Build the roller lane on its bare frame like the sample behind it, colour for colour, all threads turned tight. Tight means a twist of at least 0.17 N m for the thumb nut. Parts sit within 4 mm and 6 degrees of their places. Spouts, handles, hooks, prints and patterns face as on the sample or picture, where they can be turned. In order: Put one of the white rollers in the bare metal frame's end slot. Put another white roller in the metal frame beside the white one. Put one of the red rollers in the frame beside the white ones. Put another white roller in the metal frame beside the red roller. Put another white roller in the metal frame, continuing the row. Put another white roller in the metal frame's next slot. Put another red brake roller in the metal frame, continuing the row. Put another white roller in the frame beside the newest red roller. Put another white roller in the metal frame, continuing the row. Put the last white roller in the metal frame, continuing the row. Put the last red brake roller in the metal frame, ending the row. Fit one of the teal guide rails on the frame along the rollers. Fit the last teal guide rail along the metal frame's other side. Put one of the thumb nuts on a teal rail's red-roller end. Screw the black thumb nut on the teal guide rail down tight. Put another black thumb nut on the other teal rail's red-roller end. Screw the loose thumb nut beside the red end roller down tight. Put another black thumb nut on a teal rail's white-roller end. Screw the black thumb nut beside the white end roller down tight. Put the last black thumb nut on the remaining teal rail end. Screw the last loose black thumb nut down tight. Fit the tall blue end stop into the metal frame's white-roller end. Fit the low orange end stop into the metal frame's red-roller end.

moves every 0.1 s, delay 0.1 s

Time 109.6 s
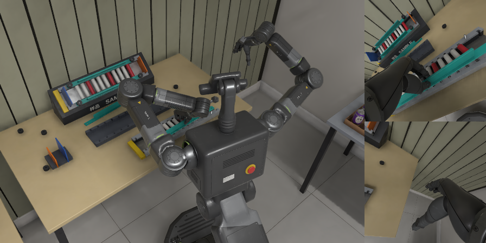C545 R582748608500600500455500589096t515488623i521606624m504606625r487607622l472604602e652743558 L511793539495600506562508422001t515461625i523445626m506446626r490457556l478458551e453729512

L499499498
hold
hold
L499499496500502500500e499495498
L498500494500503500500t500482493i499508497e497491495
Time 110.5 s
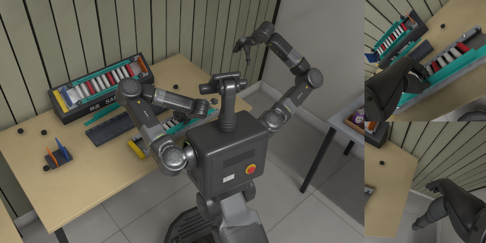C545 R582748608500600500455500589096t515488623i521606624m504606625r487607622l472604602e652743558 L511794537496600506560508420001t514461625i524445626m506446626r490457556l478458551e452727510

hold
hold
L500500498501499500500e503494500
L500502499501498500500e507490500
L500503499e507490500
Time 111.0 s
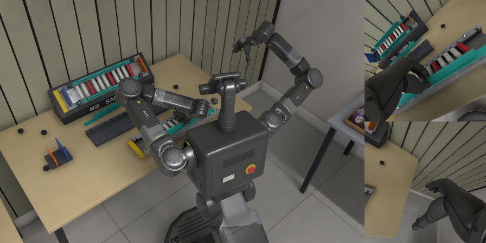C545 R582748608500600500455500589096t515488623i521606624m504606625r487607622l472604602e652744558 L511794537495600507560508421001t514461625i524445626m506446626r490457556l478458551e453725510

L500504499e506492500
L500506499
L500507499
L499508499
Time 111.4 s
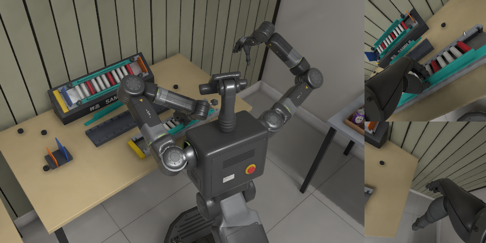C545 R582748608500600500455500589096t515488623i521606624m504606625r487607622l472604602e652743558 L511796537495600507561508421001t514461625i524445625m506446626r490457556l478458551e455723510

L499508498
L500505498
hold
hold
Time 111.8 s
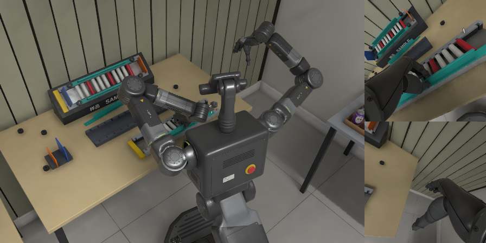C545 R582748608500600500455500589096t515488623i521606624m504606625r487607622l472604602e652743558 L511799537495600507561508421001t514461625i524445626m506446626r490457556l478458551e455725512

L499499499t501487495i499506498m499507496
Lt500495499i500502500m500503499
Lt500501500i500499500m500499500
Lt500501500i500499500m500499500
Lt500501500i500498500m500498500
Lt500502500i500497500m500498500
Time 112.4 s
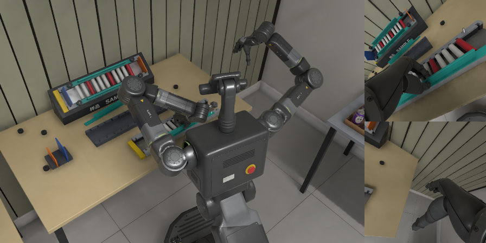C545 R582748608500600500455500589096t515488623i521606624m504606625r487607622l472604602e652743558 L511799537495600507561508421005t515463625i524444626m506444626r490457556l478458551e455725512

Lt500506500i500494500m500495500r500501501l500501501
Lt500507499i500494499m500494499r500500503l501503503
Lt500505499r500501504l500501504
Lr500503504l501501503
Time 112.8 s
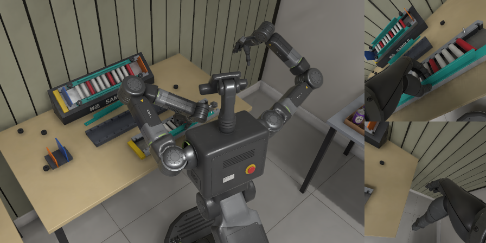C545 R582748608500600500455500589096t515488623i521606624m504606625r487607622l472604602e652743558 L511799537495600507561508421015t514469625i524438625m506439626r490458558l478460552e455725512

L500498499t501500500r500502506l501500505
L500492499
L498484500r500500504l500500504
L487476504502499502500
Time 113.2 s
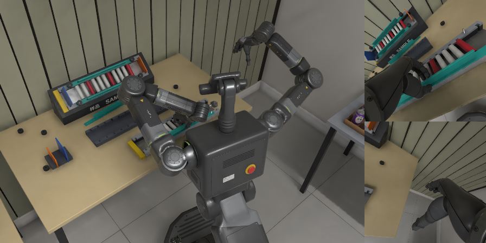C545 R582748608500600500455500589096t515488623i521606624m504606625r487607622l472604602e652743558 L511798537495600507561508421018t515470624i524437625m506437625r490460564l479461558e455725511

L475474510504499504500
L461482516507498505500r500500501
L453493520508498506500e473499475
L449502521509498507500e475504477
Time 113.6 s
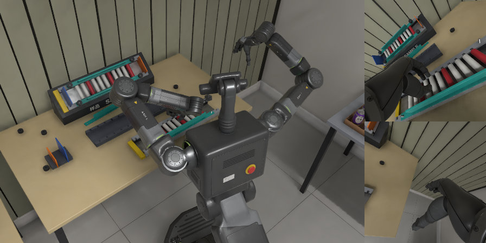C545 R582748608500600500455500589096t515488623i521606624m504606625r487607622l472604602e652743558 L500790543490599513562516423018t515469624i524437625m506437625r490460566l478461559e448721504

L450505522509498508500e477507480
L450506522509498508500e478510481
L450506522509498508500e480511482
L449505522509498508500e481512482
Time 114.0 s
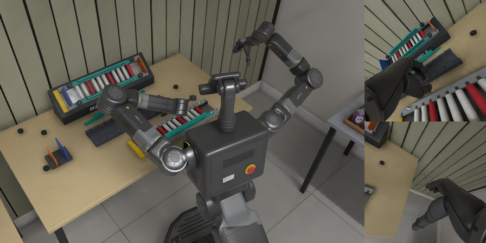C545 R582748608500600500455500589096t515488623i521606624m504606625r487607622l472604602e652744558 L477792554478594525561533428018t515469624i524437625m506437625r490460566l478461559e437724493

L449506522509498508500e482512483
L449506522509498508500e485512485
L449506522510498508500e487512487
Re500499500 L449506522509498508500e485520487
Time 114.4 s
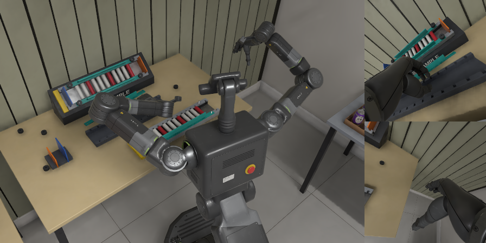C545 R582748608500600500455500589096t515488623i521606624m504606625r487607622l472604602e652744558 L459794562469589534559546434018t515469624i524437625m506437625r490460566l478461559e432728488

L450505522509498507500e484528487
L450507522509498507500e485535489
L450508523509498507500e488531491
L455508521507498507500e495522498
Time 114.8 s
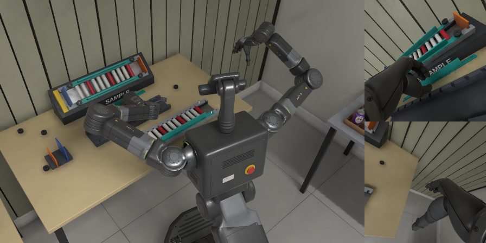C545 R582748608500600500455500589096t515488623i521606624m504606625r487607622l472604602e652744559 L439797572459581542556559441018t515469624i524437625m506437625r490460566l478461559e425738483

L464512518505498505500e496522500
L475512514504499503500e497522501
L484512510e498519501
L493506505
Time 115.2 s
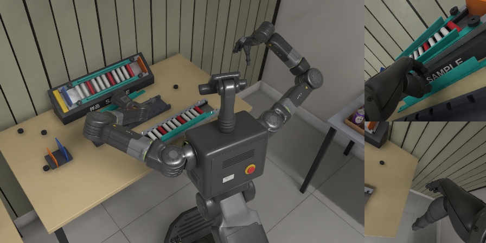C545 R582749608500600500455500589096t515488623i521606624m504606625r487607622l472604602e652744558 L426801579454576546553565446018t515469624i524437625m506437625r490460566l478461559e423746482

hold
hold
hold
hold
L498505502
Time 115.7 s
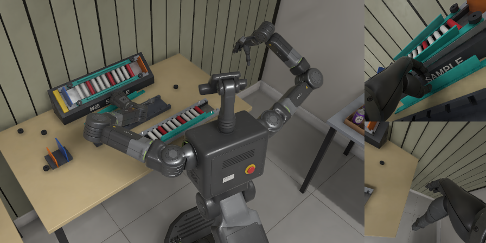C545 R582748608500600500455500589096t515488623i521606624m504606625r487607622l472604602e652743558 L425803580454575547553566447018t515469624i524437625m506437625r490460566l478461559e423749482

L496510505501500500500
L494513506
L493511506
L495507503
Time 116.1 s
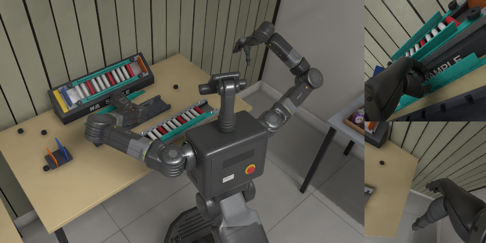C545 R582748608500600500455500589096t515488623i521606624m504606625r487607622l472604602e652743558 L423806582454575547553566447018t515469624i524437625m506437625r490460566l478461559e424751484

L498502501
hold
Lt500498500i499501500m500503500
Lt500496500i499504500m500505500
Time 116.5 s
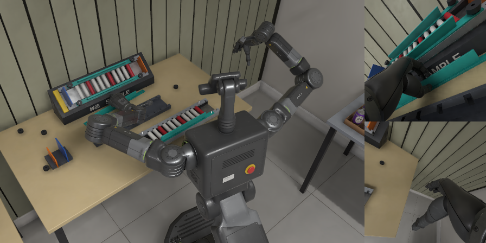C545 R582748608500600500455500589096t515488623i521606624m504606625r487607622l472604602e652743558 L422808583454575547553566447017t515469624i524437625m506437625r490460566l478461559e424752485

Lt500496500m500505500
Lt499496500i500504500m500505500
Lt499500500i500504501m500501500
hold
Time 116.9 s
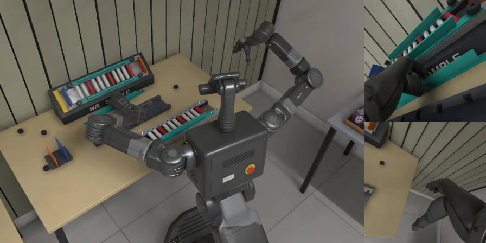C545 R582748608500600500455500589096t515488623i521606624m504606625r487607622l472604602e652743558 L422808583454575547553566447010t515466625i524440625m506442626r490460566l478461559e424752485

Lt500495498i500501499m500503498
Lt501488496i499503497m500506497r500500498l501500498
Lt502482494i499505497m499509496r500500497
Lt502483494i499506498l501500497
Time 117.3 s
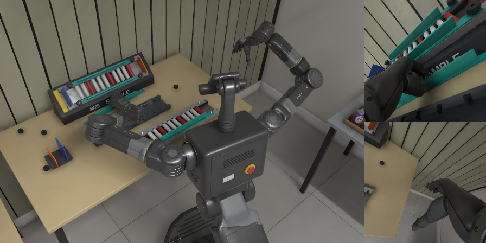C545 R582748608500600500455500589096t515488623i521606624m504606625r487607622l472604602e652743558 L422808583454575547553566447004t515463623i523443624m506444624r490460564l479461558e424752485

L500498498r500500497
L503493495r500500497l501500498
L507486491l500500498e498491495
L512478487r500500497l500500498e498486493
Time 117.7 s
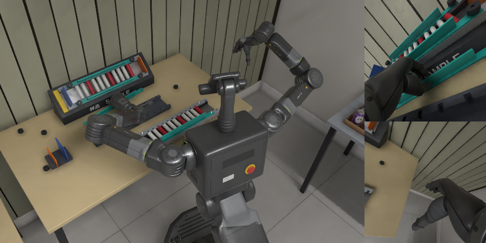C545 R582748608500600500455500589096t515488623i521606624m504606625r487607622l472604602e652744558 L424806581454575547553566447003t515462624i523444624m505445624r490460561l479460555e423751484

L514472484t501485495l500500498e497484490
L515468483e497484489
L516469484i499505498m500505498r500499498l500499498e498485491
L528476485498501498500e502485499
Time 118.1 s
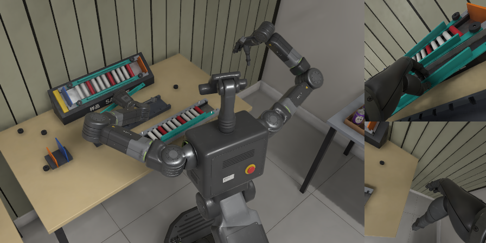C545 R582748608500600500455500589096t515488623i521606624m504606625r487607622l472604602e652743558 L429795575454575547553566447002t516462624i523444624m506446624r490460559l479460553e422745480

L542484485495502495500e505485506
L554489484493502494500r500499498l500499499
L557492484493502493500
L558494484493503493500e515490524
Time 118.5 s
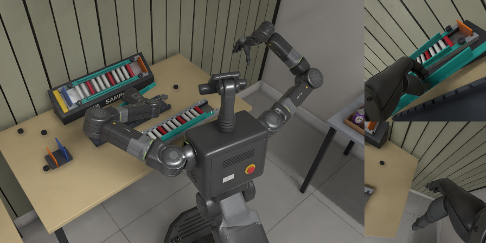C545 R582748608500600500455500589096t515488623i521606624m504606625r487607622l472604602e652743558 L445791570459580543556559442002t516462624i523444624m506446624r490459557l478459552e424741482

L557494484492503493500t500484494r500498499l500499499
L557493484492503494500
L557495484492502493500
L557495484493502493500e526493532
